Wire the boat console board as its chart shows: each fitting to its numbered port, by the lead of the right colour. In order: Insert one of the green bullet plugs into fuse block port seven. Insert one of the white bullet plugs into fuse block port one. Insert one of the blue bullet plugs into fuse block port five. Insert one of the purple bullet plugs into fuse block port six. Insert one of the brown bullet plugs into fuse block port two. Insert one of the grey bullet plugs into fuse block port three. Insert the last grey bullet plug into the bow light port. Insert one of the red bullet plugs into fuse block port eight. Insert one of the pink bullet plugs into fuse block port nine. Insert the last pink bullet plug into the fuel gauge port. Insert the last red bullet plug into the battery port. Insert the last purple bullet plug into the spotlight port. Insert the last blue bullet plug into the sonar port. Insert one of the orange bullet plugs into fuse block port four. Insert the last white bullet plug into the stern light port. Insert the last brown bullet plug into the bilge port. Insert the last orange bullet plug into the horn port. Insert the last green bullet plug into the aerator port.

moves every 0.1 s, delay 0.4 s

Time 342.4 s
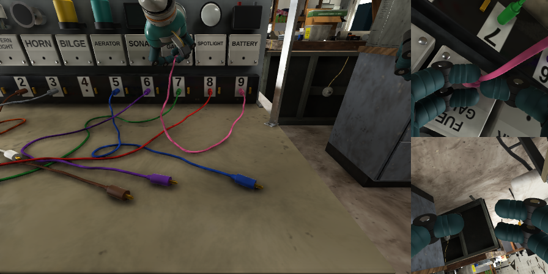C529 R585520326500574567407476527026t500478629i512521631m488521631e624517237 L479520382501564577416543466000t500509627i512492629m488491628e422455297 E500529

L494475480i500499500m500499500e487478492
L488472474499501501500
L476479469498502502500
L465491466496502503500
L459501466496503503500
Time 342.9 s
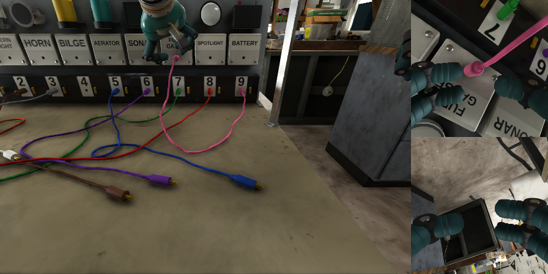C529 R585520326500574567407476527026t500478629i512521631m488521631e624517237 L479515378501564577416543466026t500522630i512478631m488479630e420452296 E500529

L458506466497503503500e460494473
L458510466497503503500e463495472
L458510467496503504500
L457511468496503504500
L457510469497503503500
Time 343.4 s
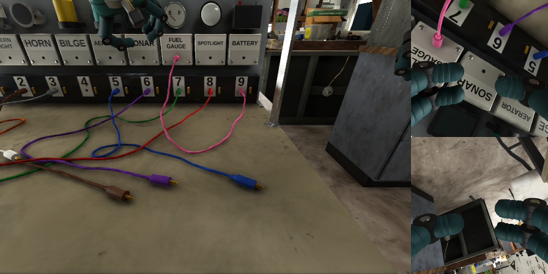C529 R585520326500574567407476527026t500478629i512521631m488521631e624517237 L462509361502567574413538468026t500522630i512479630m488479630e402443286 E500529

L456512468497503504500
L457511468497503504500
L458511469497502503500
L459511471497502503500
L465510475498502502500
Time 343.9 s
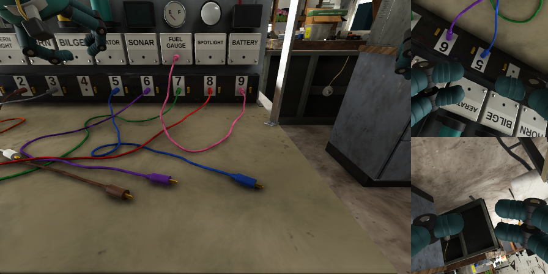C529 R585520326500574567407476527026t500478629i512521631m488521631e624516237 L439514343501571571409531471026t500522630i512479630m488479630e382442268 E500529

L473507481499501501500
L485504489499500501500
hold
L499500500
hold
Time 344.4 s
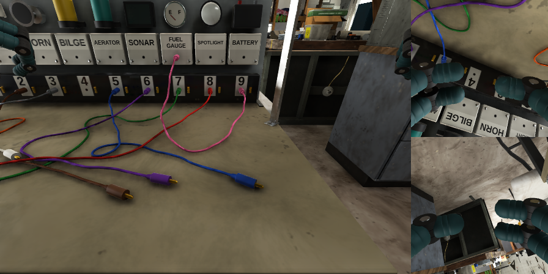C529 R585520326500574567407476527026t500478629i512521631m488521631e624516237 L418519327501574568407525474026t500522630i512479630m488479630e367446245 E500529

hold
B500503500
B500508500
B500513500
B500519500
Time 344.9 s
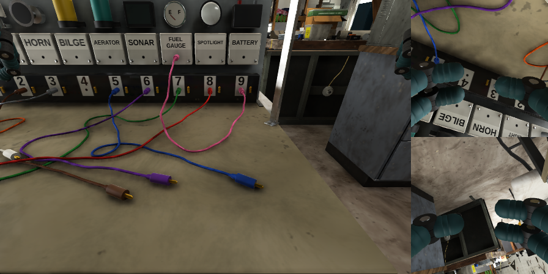C529 R585520326500574567407476527026t500478629i512521631m488521631e624516237 L416520326500574567407524474026t500522630i512479630m488479630e365446240 E500529

B500524500
B500528500
B500531500
B500533500
B500535500
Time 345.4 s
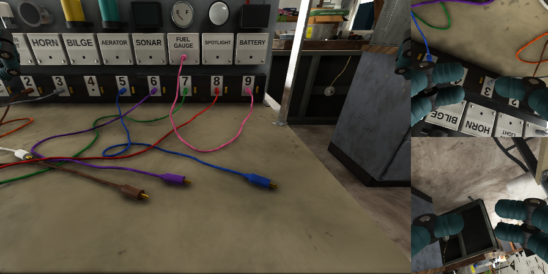C529 R585520326500574567407476527026t500478629i512521631m488521631e625516237 L416520326500574567407524474026t500522630i512479630m488479630e367446240 E500529

B500536500
B500536500
B500535500
L501500500 B500533500
B500531500
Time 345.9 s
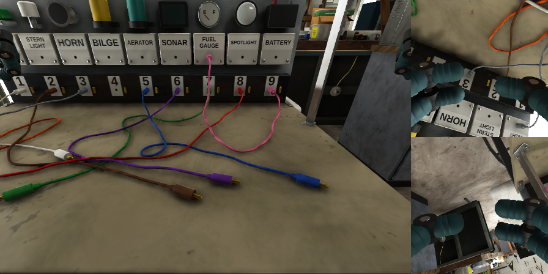C529 R585520326500574567407476527026t500478629i512521631m488521631e626516237 L416520326500574567407524474026t500522630i512479630m488479630e367446240 E500529

B500527500
B500523499
B500518500
B500514500
B500508500
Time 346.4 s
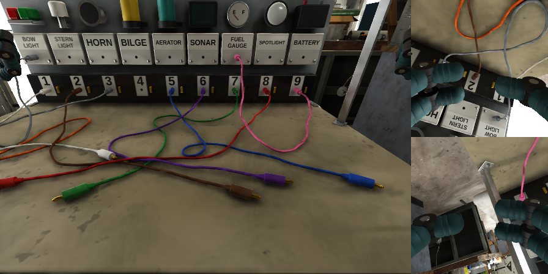C529 R585520326500574567407476527026t500478629i512521631m488521631e626516237 L416520326500574567407524474026t500522630i512479630m488479630e367446240 E500529

hold
hold
R491502498500499500500
R478502496500498500500
R466503494500495500500
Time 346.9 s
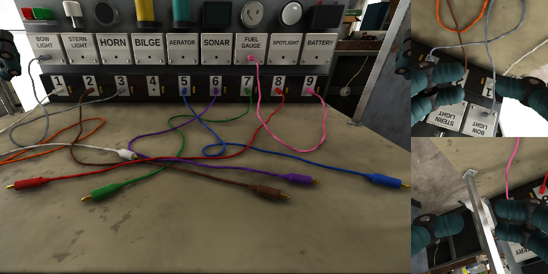C529 R585520326500574567407476527026t500478629i512521631m488521631e625516237 L416520326500574567407524474026t500522630i512479630m488479630e366446240 E500529

R459504493500490500500
R456505492500486499500
R455505492500482499500e489506513
R455505492500481499500
R455505492500481500500
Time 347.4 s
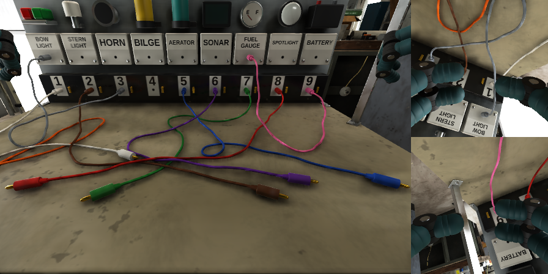C529 R574521324496574567405476521026t500478629i512521631m488521631e622518240 L416520326500574567407524474026t500522630i512479630m488479630e366446240 E500529

R455504492500481500500
R455505492500481500500
R455505492501480499500
R455505492501481499500e482506517
R455504493501481500500e480507518
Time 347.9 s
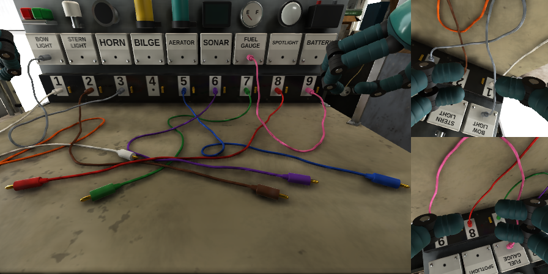C529 R549524319476574562403478490026t500478629i512521631m488521631e617520248 L416520326500574567407524474026t500522630i512479630m488479630e366446240 E500529

R455505493500481500500e480505518
R455505492500481500500e479503519
R455504492501481500500e478502519
R455505492501481500500e476502519
R455504493501481500500e475501519
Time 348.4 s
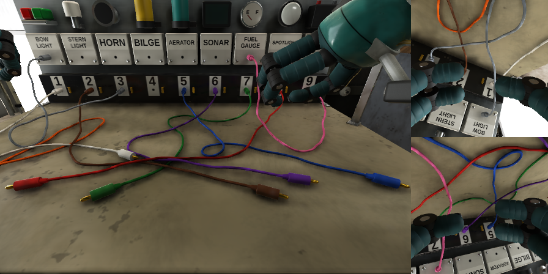C529 R524526315456574551413479456026t500478629i512521631m488521631e608522257 L416520326500574567407524474026t500522630i512479630m488479630e366446240 E500529

R455505493500481500500e473500519
R456505493500481500500e472499519
R455504492501481500500e471497518
R455504492501481500500e469496517
R455504493501481500500e467495516
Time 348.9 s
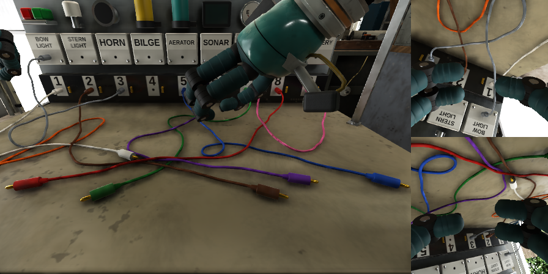C529 R499529310442574534434481428026t500478629i512521631m488521631e595524268 L416520326500574567407524474026t500522630i512479630m488479630e365446240 E500529

R455505493501481500500
R454505493501481500500
R454505493501482500500
R453505492501482501500
R453506492501483501500
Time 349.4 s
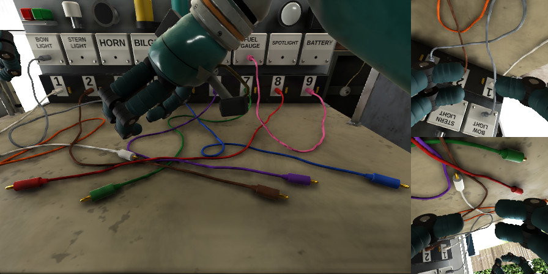C529 R475532306434574512463482409026t500478629i512521631m488521631e579522278 L416520326500574567407524474026t500522630i512479630m488479630e366446240 E500529

R455510492501486500500
R459514493501491500500
R473519495
R488519498500499500500
R497513500
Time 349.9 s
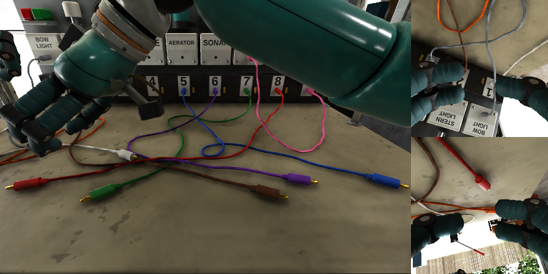C529 R449535301433574490496483402026t500478629i512521631m488521631e557517285 L416520326500574567407524474026t500522630i512479630m488479630e366446240 E500529

hold
hold
hold
R499511500500498500500
R497521499501496500500
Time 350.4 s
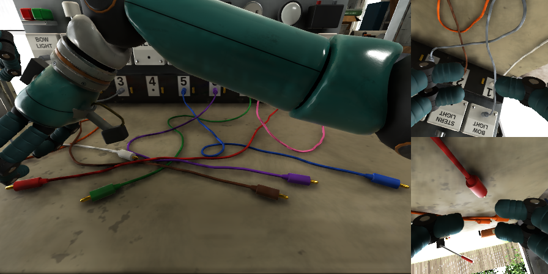C529 R439543299434574486502483401026t500478629i512521631m488521631e546517284 L416520326500574567407524474026t500522630i512479630m488479630e365446240 E500529

R496522498
R497516499500499500500
R498509500
hold
R500503500
